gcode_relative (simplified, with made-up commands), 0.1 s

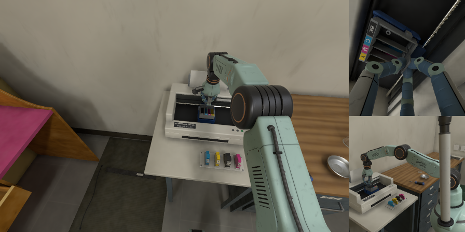R 656 118 134, 3 -1 -100, 100 1 3, 0, tips 0 -9 146, 5 5 145, -5 5 145. Base. Camera 49 219 751, 62 8 -78, 13 -99 0

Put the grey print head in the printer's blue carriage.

G91 G1 X-0.2 Y-0.1 Z-1.5 A0.3 B-0.4 C0.0 S43.2
